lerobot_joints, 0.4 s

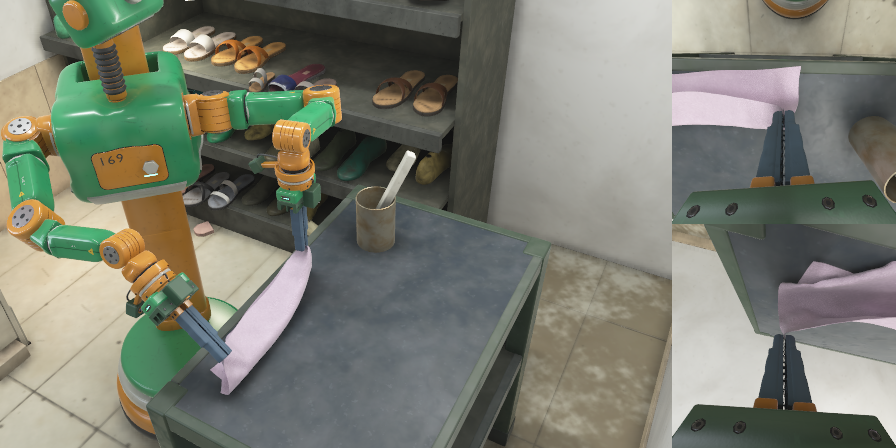R joints 74 0 -69 59 51 -46 8, 557 116 84, 60 54 -59, -73 67 -13, 1. L joints 104 74 -90 108 97 -100 85, 334 294 89, 3 -1 -100, -78 62 -3, 2. Torso joints 548. Camera 1278 155 877, -77 17 -62, 25 97 -4
{"right_j1.pos": 73.6, "right_j2.pos": -0.5, "right_j3.pos": -68.9, "right_j4.pos": 58.7, "right_j5.pos": 50.6, "right_j6.pos": -46.1, "right_j7.pos": 7.8, "right_grip.pos": 2, "left_j1.pos": 104.3, "left_j2.pos": 74.4, "left_j3.pos": -89.7, "left_j4.pos": 107.8, "left_j5.pos": 97.3, "left_j6.pos": -100.2, "left_j7.pos": 85.5, "left_grip.pos": 2, "t1.pos": 547.8}

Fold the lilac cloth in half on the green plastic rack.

{"right_j1.pos": 82.0, "right_j2.pos": 8.4, "right_j3.pos": -64.0, "right_j4.pos": 75.9, "right_j5.pos": 60.2, "right_j6.pos": -70.0, "right_j7.pos": 14.6, "right_grip.pos": 1, "left_j1.pos": 112.3, "left_j2.pos": 74.1, "left_j3.pos": -82.8, "left_j4.pos": 116.0, "left_j5.pos": 108.0, "left_j6.pos": -111.2, "left_j7.pos": 93.5, "left_grip.pos": 0, "t1.pos": 547.8}
